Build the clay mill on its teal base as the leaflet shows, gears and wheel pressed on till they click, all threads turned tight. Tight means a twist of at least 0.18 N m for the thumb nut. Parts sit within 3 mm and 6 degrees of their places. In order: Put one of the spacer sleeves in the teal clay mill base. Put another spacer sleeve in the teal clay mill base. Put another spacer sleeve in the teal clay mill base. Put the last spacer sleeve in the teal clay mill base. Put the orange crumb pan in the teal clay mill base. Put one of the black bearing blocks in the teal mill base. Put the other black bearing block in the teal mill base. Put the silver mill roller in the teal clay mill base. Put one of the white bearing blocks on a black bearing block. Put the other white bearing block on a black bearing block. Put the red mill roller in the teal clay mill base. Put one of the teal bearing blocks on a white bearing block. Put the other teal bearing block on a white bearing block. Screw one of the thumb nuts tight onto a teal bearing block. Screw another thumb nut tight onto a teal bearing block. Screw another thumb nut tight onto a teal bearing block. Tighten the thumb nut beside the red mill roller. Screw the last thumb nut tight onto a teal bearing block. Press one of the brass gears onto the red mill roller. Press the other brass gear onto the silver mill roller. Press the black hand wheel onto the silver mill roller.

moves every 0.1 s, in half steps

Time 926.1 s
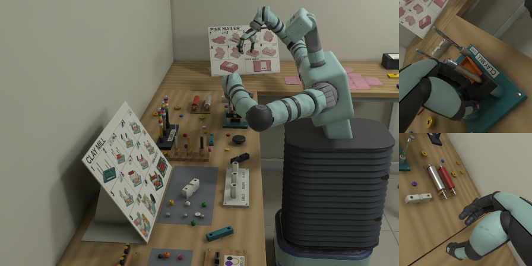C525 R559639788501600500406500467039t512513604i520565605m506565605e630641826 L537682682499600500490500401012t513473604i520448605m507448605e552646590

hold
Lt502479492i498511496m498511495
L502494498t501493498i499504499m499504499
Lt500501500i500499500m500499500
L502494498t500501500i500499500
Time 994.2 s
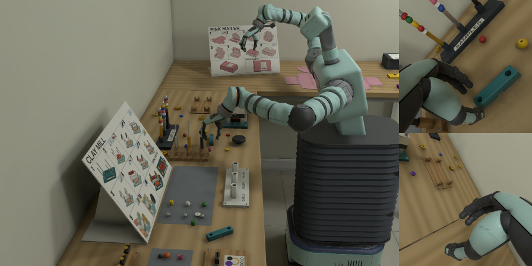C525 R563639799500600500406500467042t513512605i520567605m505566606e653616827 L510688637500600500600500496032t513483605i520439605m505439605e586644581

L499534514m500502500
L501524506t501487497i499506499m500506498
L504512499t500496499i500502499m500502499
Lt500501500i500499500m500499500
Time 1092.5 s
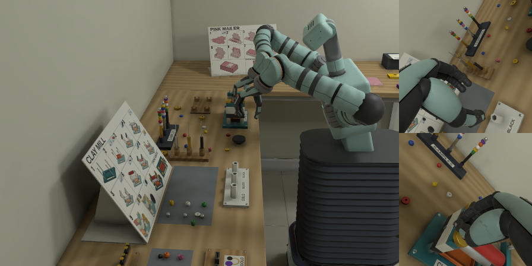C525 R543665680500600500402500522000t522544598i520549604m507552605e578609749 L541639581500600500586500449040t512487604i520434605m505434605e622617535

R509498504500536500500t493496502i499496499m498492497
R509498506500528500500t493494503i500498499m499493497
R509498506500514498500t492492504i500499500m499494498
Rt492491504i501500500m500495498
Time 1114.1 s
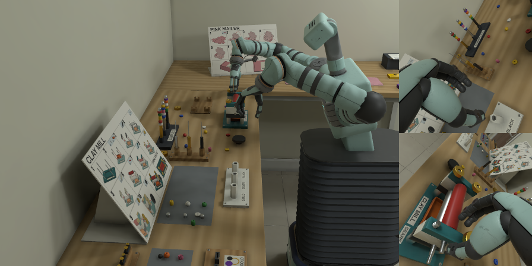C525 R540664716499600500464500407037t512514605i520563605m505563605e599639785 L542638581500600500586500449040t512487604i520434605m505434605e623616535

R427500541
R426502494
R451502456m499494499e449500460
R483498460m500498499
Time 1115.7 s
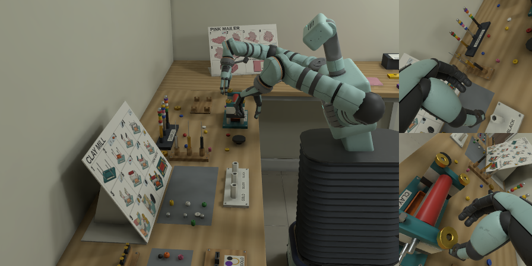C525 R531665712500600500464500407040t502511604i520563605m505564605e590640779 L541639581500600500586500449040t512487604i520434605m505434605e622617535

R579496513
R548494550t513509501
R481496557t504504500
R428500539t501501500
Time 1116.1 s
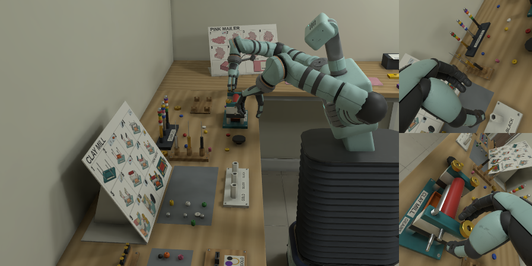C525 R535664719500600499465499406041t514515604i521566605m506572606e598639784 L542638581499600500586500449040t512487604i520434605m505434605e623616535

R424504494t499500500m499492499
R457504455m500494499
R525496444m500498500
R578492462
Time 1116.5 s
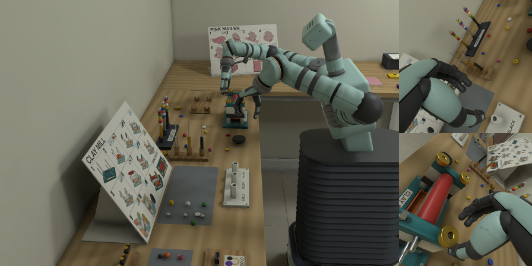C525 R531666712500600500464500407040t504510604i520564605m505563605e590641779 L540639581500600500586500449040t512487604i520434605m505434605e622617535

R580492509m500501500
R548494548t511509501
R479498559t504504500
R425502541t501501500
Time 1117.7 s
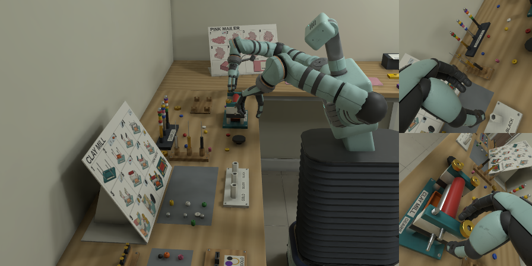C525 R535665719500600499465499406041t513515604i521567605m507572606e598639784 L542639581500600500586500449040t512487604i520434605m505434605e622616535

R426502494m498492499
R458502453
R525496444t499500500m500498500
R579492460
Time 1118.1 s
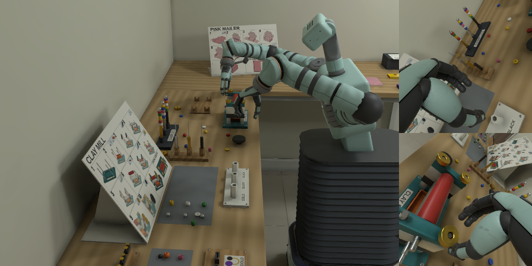C525 R531666712500600500464500407040t504511604i520564605m505563605e591641779 L540639581500600500586500449040t512487604i520434605m505434605e622617535

R578492508t504501500
R546494549t512509501m500501500
R479498557t504504500
R428502539t501501500
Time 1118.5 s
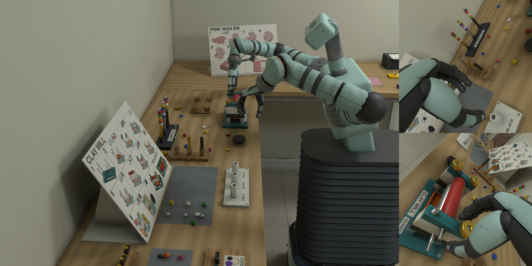C525 R535665719500600499465499406041t514515605i521566605m507571606e598640784 L542639581500600500586500449040t512487604i520434605m505434605e622616535

R425502496t499500500m498492499
R459502456
R525496444m500498500
R577494459
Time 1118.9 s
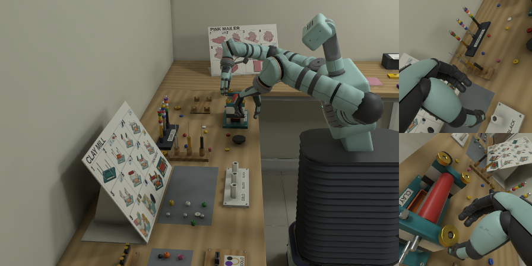C525 R531666712500600500464500407038t503512604i520564605m506563605e591641779 L540639581500600500586500449040t512487604i520434605m505434605e622617535

R578492508m500501500
R550494548t515507501
R481496557t505504500e513498508
R426500539
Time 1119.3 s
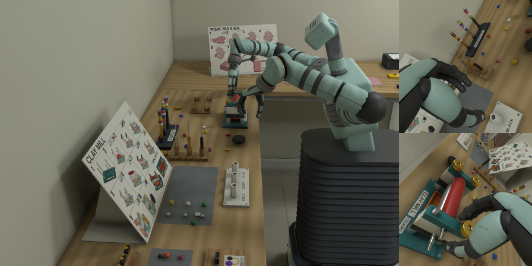C525 R535665719500600499465499406042t514515605i521566605m507572607e599640785 L542638581499600500586500449040t512487604i520434605m505434605e623616535

R424502494t499500500m498492499
R457502455t499500500
R524496446
R577492458m500500499
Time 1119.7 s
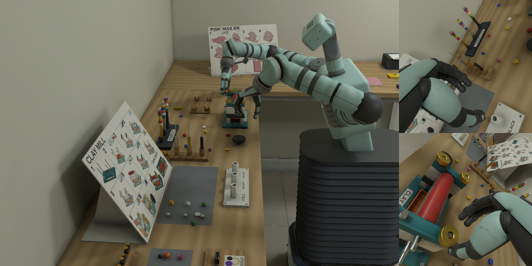C525 R531666712500600500464500407038t503513604i520564605m506563605e591641779 L540639581500600500586500449040t512487604i520434605m505434605e622617535

R573494491m500501500
R542494516t515508501m500501500
R493498527t506505500
R461500523t501502500
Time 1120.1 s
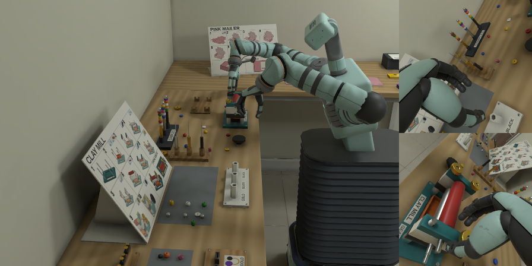C525 R536665715500600500464500407036t514515604i520563605m506564605e596640783 L542639581500600500586500449040t512487604i520434605m505434605e622616535

R467500512t499500500
hold
hold
hold
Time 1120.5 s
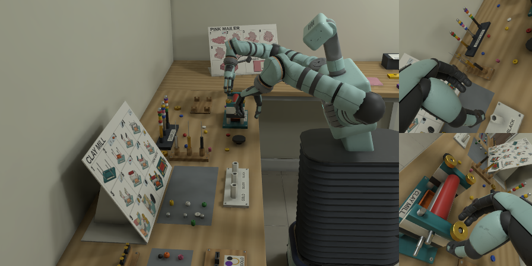C525 R533665716500600500464500407036t513515604i520563605m506564605e594640782 L541639581500600500586500449040t512487604i520434605m505434605e622616535

hold
hold
hold
hold
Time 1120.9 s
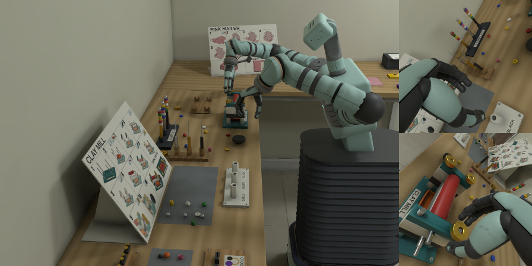C525 R533666715500600500464500407036t513515604i520563605m506564605e594640782 L541639581500600500586500449040t512487604i520434605m505434605e622617535

R504496501500492500500
R504496501500488500500
R502498500500498500500
R502498500500510500500
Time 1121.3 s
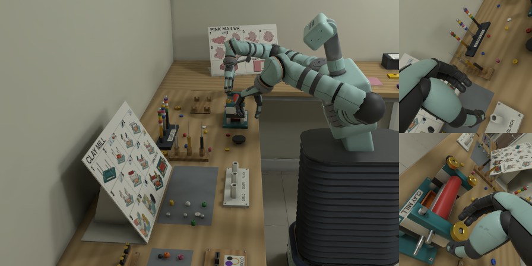C525 R533666715500600500467500406036t513515604i520563605m506564605e594641781 L541639581500600500586500449040t512487604i520434605m505434605e622616535

hold
hold
hold
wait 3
R504496501500502500500
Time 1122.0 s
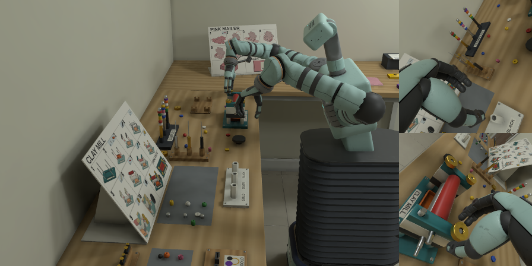C525 R533666715500600500465500406036t513515604i520563605m506564605e594640782 L541639581500600500586500449040t512487604i520434605m505434605e622616535

hold
R504496501
hold
hold
Rt500503500i500497500m500497500
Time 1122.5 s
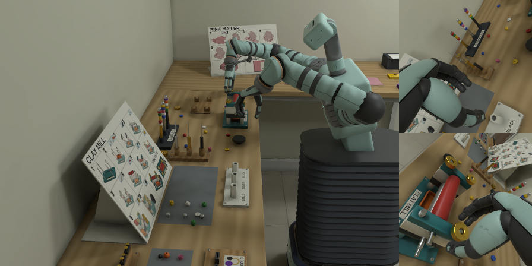C525 R534665715500600500464500407036t513515604i520563605m506564605e595640782 L541639581500600500586500449040t512487604i520434605m505434605e622616535

Rt500508500i500492500m500492500
Rt500507500i500493500m500493500
Rt500507499i499497500m500497499
Rt501516496i499494498m499494497
Rt502524491i499489496m499489495
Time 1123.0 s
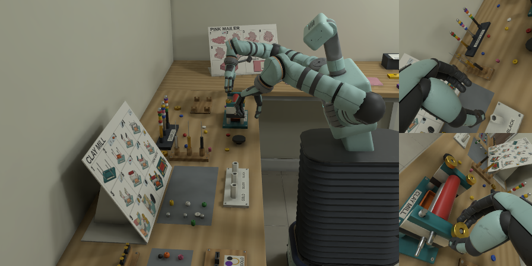C525 R534665716500600500464500407022t513522604i520556605m505557604e595640782 L541639581500600500586500449040t512487604i520434605m505434605e622616535

Rt503524491
Rt503524491i498488497m500489496
hold
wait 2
R502496500500528500500
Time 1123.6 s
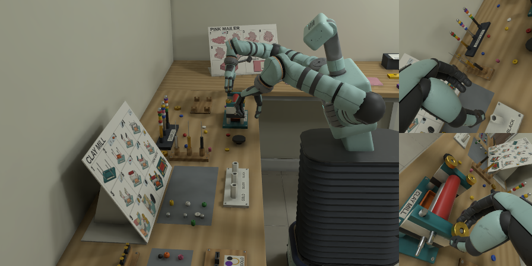C525 R534665716501600500461500408019t513523604i519555605m505556604e595640782 L541639581500600500586500449040t512487604i520434605m505434605e622616535

R502496500500556500500
R502496500500566502500
R502496500500566502500
R500496502500566500500
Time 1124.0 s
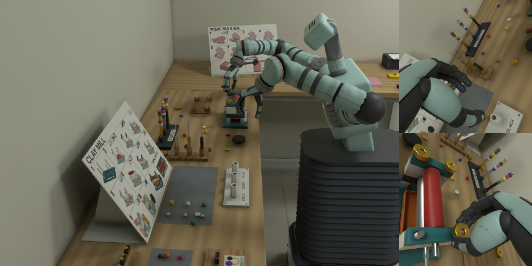C525 R534665715500600500423500436019t509524604i520554605m506557605e600635785 L541639581500600500586500449040t512487604i520434605m505434605e622617535

R498496502500562500500
R499496504500540500500t508524490i498491496m499487495
hold
Rt511524491
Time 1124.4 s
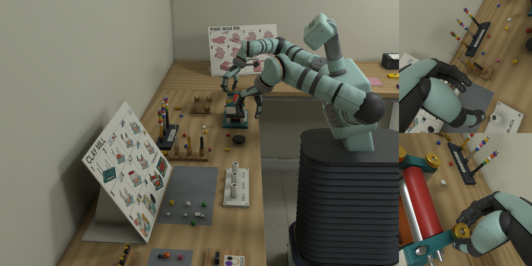C525 R534665715500600499410500456019t508524603i520554604m506556605e600632784 L541639581500600500586500449040t512487604i520434605m505434605e622617535

hold
R499496504500504500500t511526490i498489497m499487495
R499496504500516500500t511528488i498488496m499486494
R501496504502530500500
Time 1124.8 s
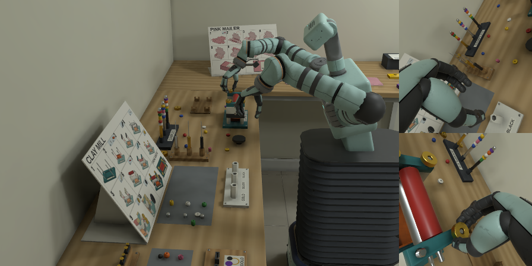C525 R534665715500600499407500463019t509524604i520554605m506556605e600632784 L541639581500600500586500449040t512487604i520434605m505434605e622617535

R501496504502536500500t511528488
R501496504502536500500
R501496506500536500500
R501498504500534500500
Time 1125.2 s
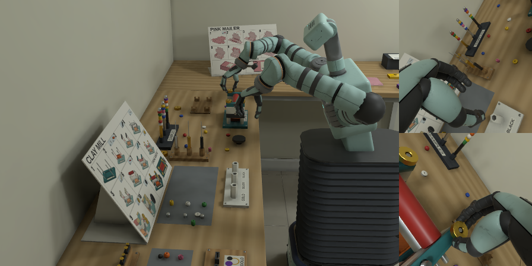C525 R533665716500600499401500489018t509524604i520555605m506555604e598629782 L541639581500600500586500449040t512487604i520434605m505434605e622617535

R504496503500530500500t512528488i497486495m499488495
R504496501500528500500
R502496498500518500500
Ri498484494m499492497
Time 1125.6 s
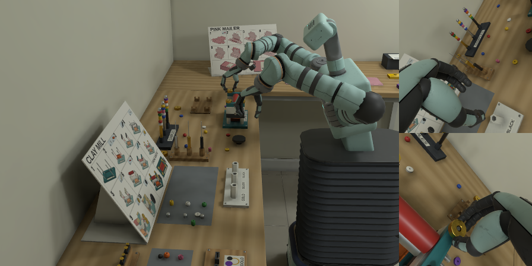C525 R533665717500600499400500505017t510525603i519556605m506552603e596627780 L541639582500600500586500449040t512487604i520434605m505434605e622616535

hold
hold
R502496498
hold
Rt512527488i497483494m500495498
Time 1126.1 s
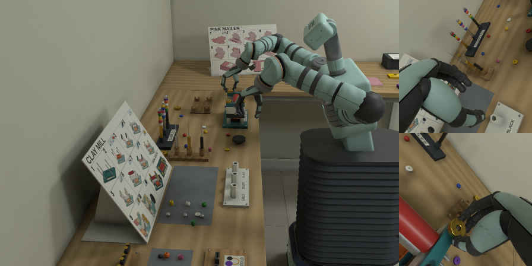C525 R534665717500600499400500505015t511525604i520556605m505550603e596627780 L541639581500600500586500449040t512487604i520434605m505434605e622616535

hold
Rt508517494i498489497m500498499
Rt501503500i500498500m500499500
Rt500499500i501501500m500501500
Rt500499500i501501500m500501500
Rt501499500i500502500m500502500
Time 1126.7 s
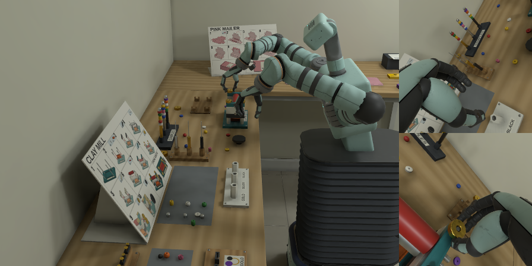C525 R533665717500600499400500505020t510522604i520558605m505552603e596627780 L541639581500600500586500449040t512487604i520434605m505434605e622616535

Rt501498500i500503500m500503500
Rt502492500i500507500m500509501
R502498498t503492500i500505500m501511501
Rt502494500i500502500
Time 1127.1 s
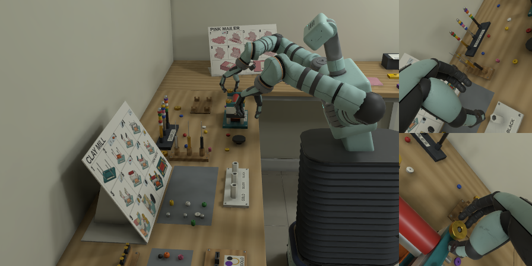C525 R533665716500600499400500505035t512515604i520564605m505562604e596627780 L541639581500600500586500449040t512487604i520434605m505434605e622616535

Rt501498500m501504501
R502498500500496500500
R502496498500486500500
R502496498500476500500
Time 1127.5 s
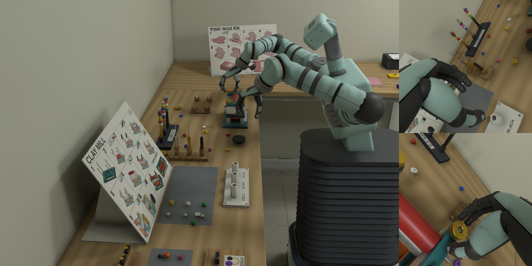C525 R533665716500600500400500498037t513514604i520563605m506564605e596628780 L541639581500600500586500449040t512487604i520434605m505434605e622616535

R502498498500472500500
R504498501500472500500
R502496502500474500500
R502496500500474500500
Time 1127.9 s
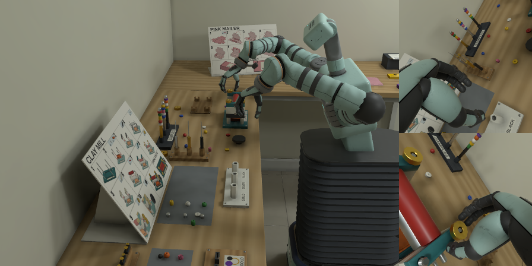C525 R533665716500600500403500477037t513514604i520563605m506564605e598630783 L541639581500600500586500449040t512487604i520434605m505434605e622616535

R502498500500472500500
R502498500500472502500
R504498501500474500500
R502496500500474500500
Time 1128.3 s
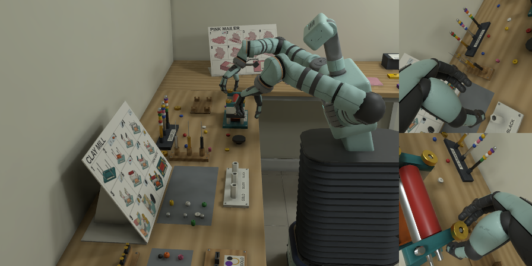C525 R534665716500600500410500457037t513514604i520563605m506564605e600632784 L541639581500600500586500449040t512487604i520434605m505434605e622616535

R502498500498472500500
R502498500498472500500
R502498500500472500500
R502496500500474500500
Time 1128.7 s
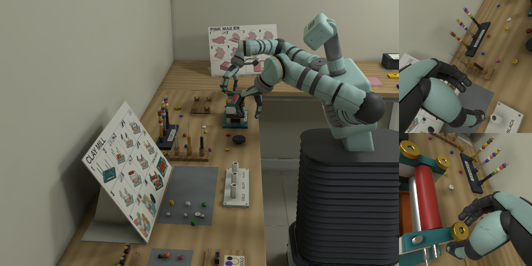C525 R533665716500600500421500439037t513514604i520563605m506564605e600634785 L541639581500600500586500449040t512487604i520434605m505434605e622616535

R502496500500474500500
R502498500500472500500
R502498500500472500500
R504498501500474500500
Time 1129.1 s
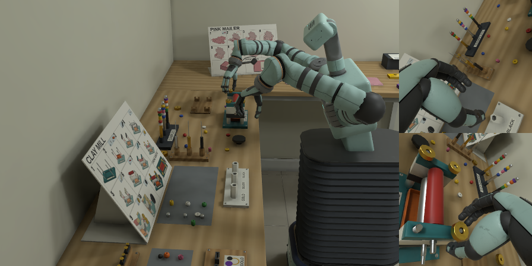C525 R533665716501600500435500424037t513514604i520563605m506564605e599636784 L541639581500600500586500449040t512487604i520434605m505434605e622616535

R502496500500474500500
R502496498500472502500
R502498498500472500500
R502498500500474500500
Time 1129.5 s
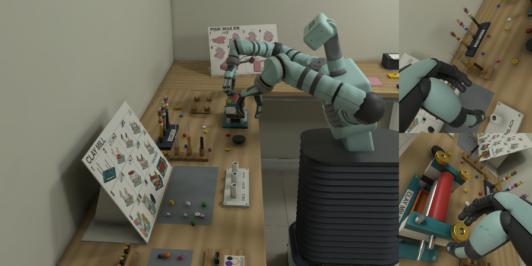C525 R533665715500600500452500412037t513514604i520563605m506564605e597639783 L541639581500600500586500449040t512487604i520434605m505434605e622616535

R502496500500474500500
R502498500500476500500
hold
hold
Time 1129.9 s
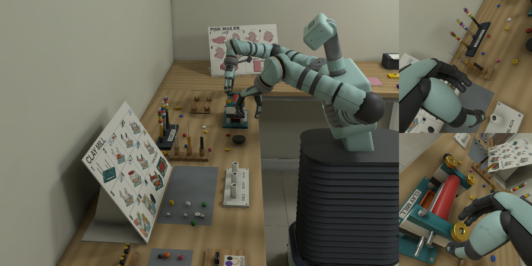C525 R533666715500600500464500407037t513514604i520563605m506564605e595640782 L541639581500600500586500449040t512487604i520434605m505434605e622616535

R504496501
hold
hold
R502496500
R502496500500496500500
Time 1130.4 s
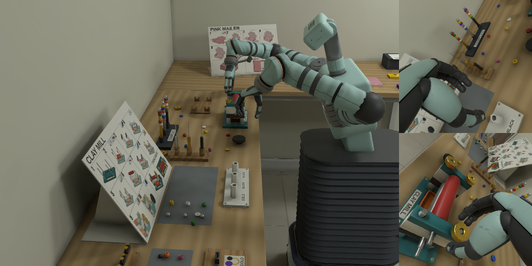C525 R534665716500600500464500407037t513514604i520563605m506564605e595640782 L541639581500600500586500449040t512487604i520434605m505434605e622616535

R502496500500490502500
R502496500500490502500
R504496501500502500500
R504496501500510500500
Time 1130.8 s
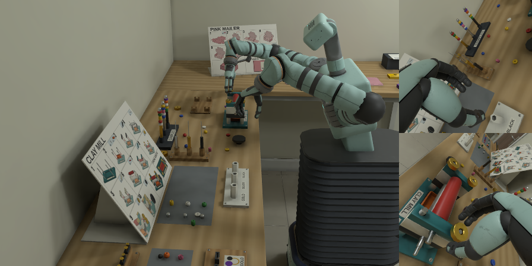C525 R534665715500600500467500405037t513514604i520563605m506564605e594641782 L541639581500600500586500449040t512487604i520434605m505434605e622616535

hold
hold
hold
Rt500502500i500498500m500498500
Rt500508500i500493500m500493500
